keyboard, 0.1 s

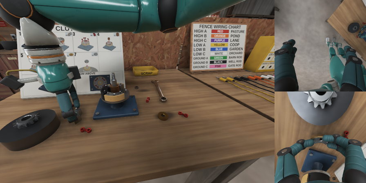R -188 191 205, 0 100 0, -55 0 83, 25, tips 0 -23 130, 12 14 128, -12 24 132. L -490 -214 -111, 0 100 0, 70 0 72, 126, tips 0 75 145, 12 -74 147, -12 -74 147. Base. Head -46 30. Camera 212, 0 50 87, 100 0 0

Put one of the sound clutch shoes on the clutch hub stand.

R> r4 x15 thumb 0 1 -1 index 0 -2 0 middle 0 -2 0
